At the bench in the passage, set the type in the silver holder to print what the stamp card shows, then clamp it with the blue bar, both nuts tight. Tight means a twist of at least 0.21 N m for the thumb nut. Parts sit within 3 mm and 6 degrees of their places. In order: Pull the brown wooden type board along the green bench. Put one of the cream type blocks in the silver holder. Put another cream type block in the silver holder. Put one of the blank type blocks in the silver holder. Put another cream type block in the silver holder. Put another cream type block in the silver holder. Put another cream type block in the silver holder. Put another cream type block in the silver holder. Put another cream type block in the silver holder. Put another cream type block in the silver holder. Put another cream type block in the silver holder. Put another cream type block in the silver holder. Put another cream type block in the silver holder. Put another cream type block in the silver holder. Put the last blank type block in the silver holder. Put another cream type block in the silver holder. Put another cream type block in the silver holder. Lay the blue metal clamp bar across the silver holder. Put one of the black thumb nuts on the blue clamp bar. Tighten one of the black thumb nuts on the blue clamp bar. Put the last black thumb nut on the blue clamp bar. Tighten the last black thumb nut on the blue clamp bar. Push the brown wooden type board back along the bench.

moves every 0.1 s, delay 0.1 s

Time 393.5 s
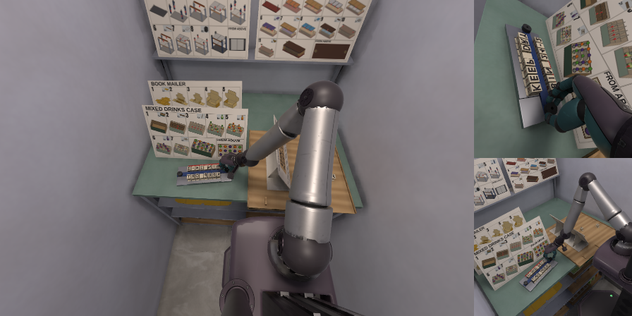C557 R486698360496600500424497564019t513530624i525562625m505565625r490541559l479540553e550569336 E503557

R501499501502557498500r500501498l500501499
R501499500501555498500e422493476
R501499500501553498500e428496472
R501499500500551499500r500501499l500501499
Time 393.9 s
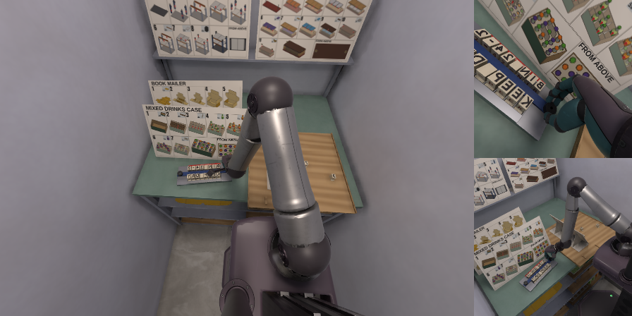C557 R486698361498600503481497598019t515530624i525563625m505565625r490542557l478541552e518562329 E503557

R500499501501551499500e467506489
R501499501500555499500e486513504
R501499500499560499500
R501499499499563499500t503526490i497489497m501487495
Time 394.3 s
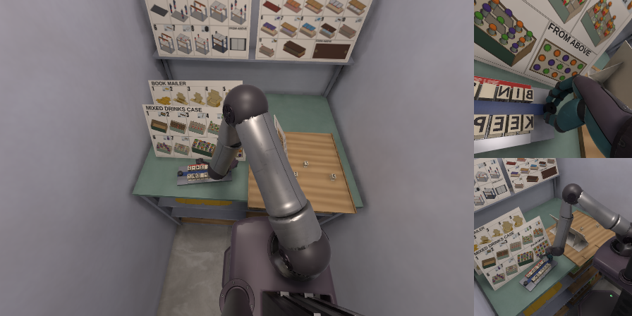C557 R486698362501600504544496590019t516530624i525563625m505565625r490543556l478542551e504564325 E503557

R501499498499564499500
R501499497499564500500
R501500497499564501500t502525491i497489496m499488495
R501500498499564501500t502524491
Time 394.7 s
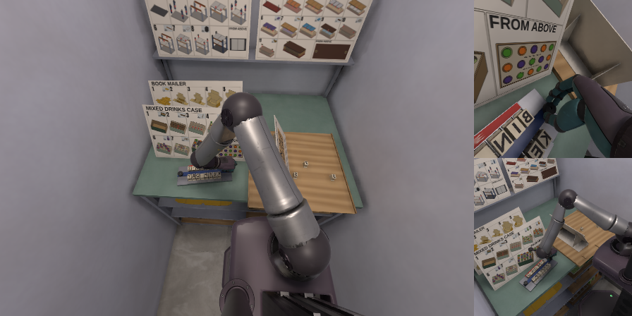C557 R486698362503600502594496534020t516530624i524564626m507565626r490543556l478542551e503572329 E503557

R501500498498559500500t501523492i498490496m499489495
R500499497498541500500t501522492
R500499497t501523492
Rt502525491i498489497
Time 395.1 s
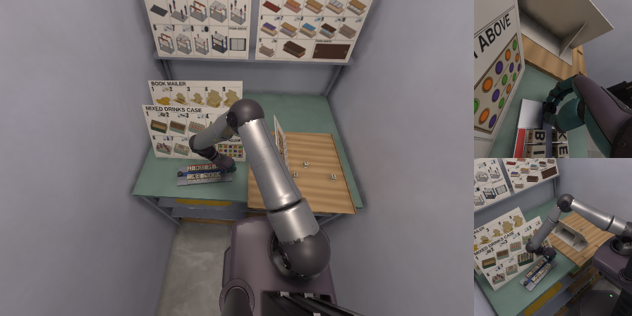C557 R486698361504600499596496472020t516530624i524564625m506565625r490543556l478542551e506581335 E503557

Rt502526490i498488496m500487495
Rt502527489
Rt501519493i498492497m500491496
Rt500506499i499498500m500497499
Rt500498500i500502500m500501500
Rt500497500i500503500m499503500
Rt500495500i500505500m499505500
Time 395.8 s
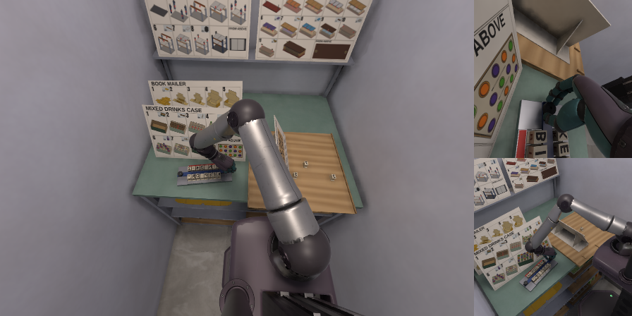C557 R486698361504600499595496470022t516529624i525565626m507566626r490543556l478542551e506582336 E503557

Rt499494500i499506500m500505500r500497503l500499501
Rt499496500i499503500m500502500r500498506l501498505
Rt500499500r500499505l501498504
R501500499500495501500r500500503l501498504
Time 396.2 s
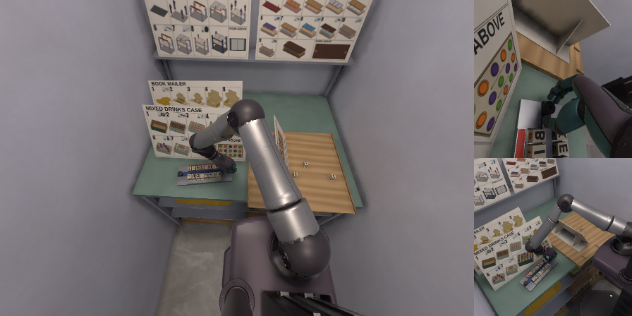C557 R486698361504600499595496470034t515523624i524571625m506571626r490540559l478540552e506582336 E503557

R501500499500477501500r500500502l500499505
R502499499500456500500r500500502l500500504
R501499499501442500500r500500502e489473481
R501498498501437500500r500500502
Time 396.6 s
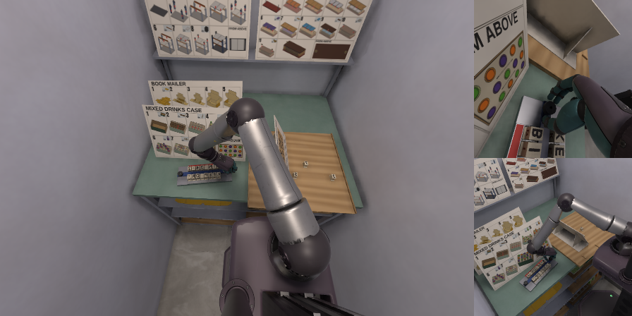C557 R486698361503600499600497493033t515523624i524571625m506571626r490540563l478539559e505579334 E503557

R500499498501436500500r500500502
R501498498500437500500r500500502
R501499498500438500500
R502499498500439500500
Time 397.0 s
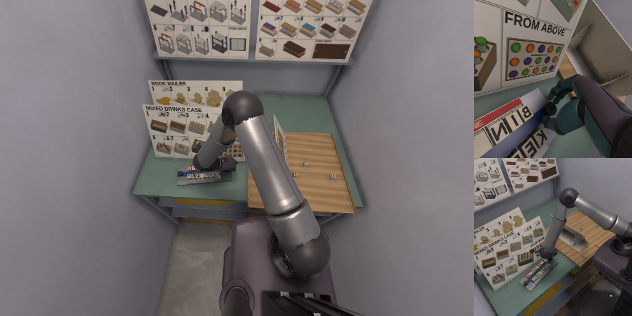C557 R486698362503600502577497564033t515523624i524571625m506571626r490540565l478539559e503569328 E503557

R502499497500442500500e507483491
R503500496500445501500e523489503
R503500496500447501500e548497518
R503500497500447501500e566502526
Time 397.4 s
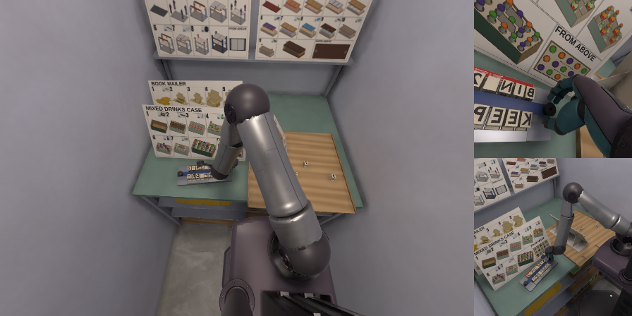C557 R486698362501600503515497599033t515523624i524571625m506571626r490540566l478539559e506562325 E503557

R502499499500446501500
R501498500500444502500
R501499499500442502500
R502499499500441502500
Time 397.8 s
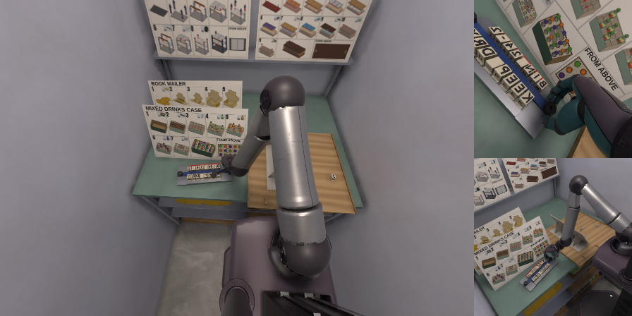C557 R486698361499600502452498588033t515523624i524571625m506571626r490540566l478539559e528563333 E503557

R503500499500440502500
R504499502501441501500e628582503
R506498506502443501500t500502500i500498500m501497499e612601496
R507496507502457502500t500505500i500495500m501494500e572584493
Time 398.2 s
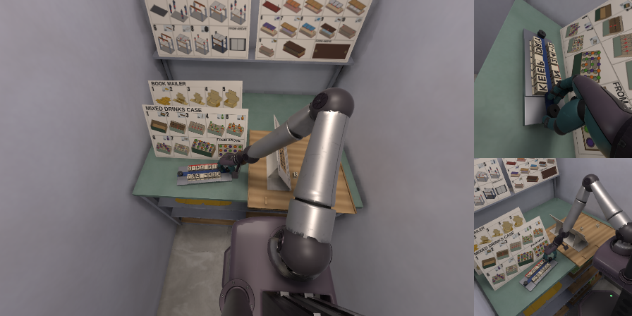C557 R485699359498600500406498533032t515523624i524571625m506570626r490540566l478539559e565578337 E503557

R504496505500476502500i500495500e536551494
Rt500504500i500495500m500499500e513521497
Rt500504500i500495500m499500499
Rt500504500
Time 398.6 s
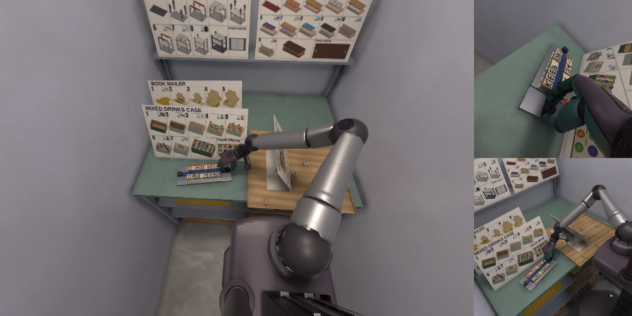C557 R486698361496600500400496495024t515528624i524566625m507567626r490540566l478539559e583599336 E503557

Rt500507498i499496499m500493498
R501500500t501517495i498491497m500488497r500500497l500500498
Rt502526490i498486495m500485495l501500497
R500500499500514500500t502521493i498488496m499488496r500500497
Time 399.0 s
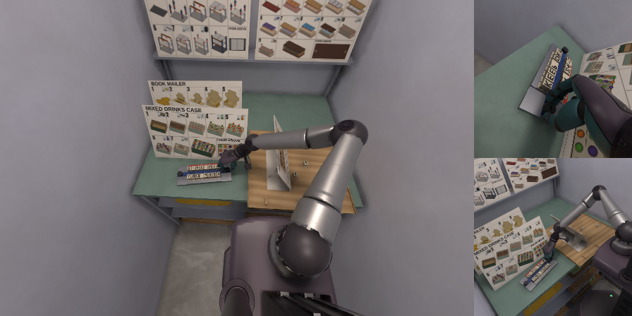C557 R486698361496600499400496496020t516530624i524564626m506566625r490540565l478539559e584600336 E503557

R500501497500533499500t501518494i498490497m499490496r500500497l501501497
R499501496500548499500t501519494
R499500497500554500500t502522492i498489496m500489495r500500497l500500498e386409502
R499499499500556500500t504525490i498488496m500487495r500500497l500500498
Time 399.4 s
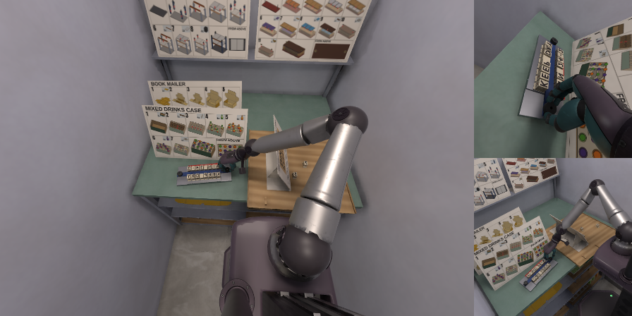C557 R486698361497600500403497526019t514530624i524563625m505565625r490540561l479540555e571583337 E503557

R500499500501558500500t507526490l500500498
R501499500502558499500r500501498l500501498
R501499500502557498500r499501498
R501499500501555498500e419492475
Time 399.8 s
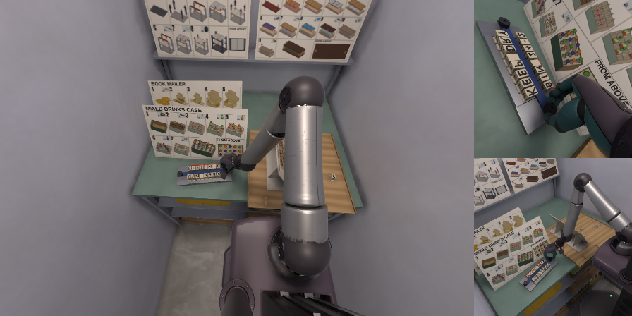C557 R486698361496600502442497581019t514530624i523562625m505565625r491540558l479540553e533564334 E503557

R501499499500553498500r499501499l500501499
R501499500500552499500
R500499500500551499500e456505482
R500499500500555499500t502525491m500489496r500502499e479512499
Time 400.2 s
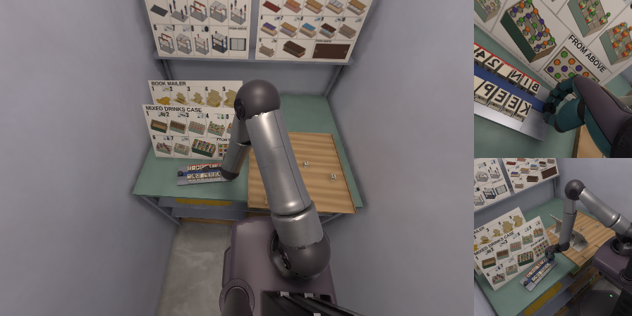C557 R486698361499600503503497600019t517530624i524563625m505564625r490542557l478541551e508561325 E503557

R500500500500559499500
R500500499499563499500
R500500499499564499500t502524491i499490496m501491496
R500500499499564500500t502523492i499491497
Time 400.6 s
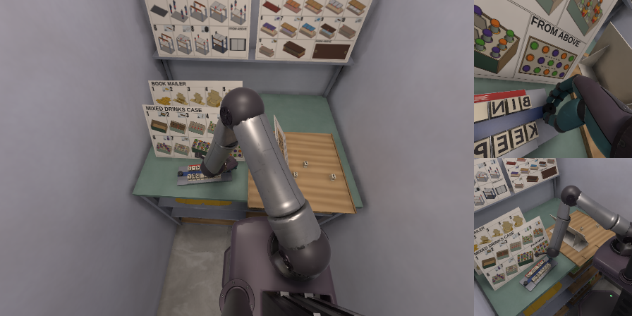C557 R486698362502600504566496575019t516529624i523562625m505564625r490543556l478542551e502567326 E503557

R500500499499564500500t502522492
R501500499499564500500
R501500499499561500500
R500500499499543501500t504523492
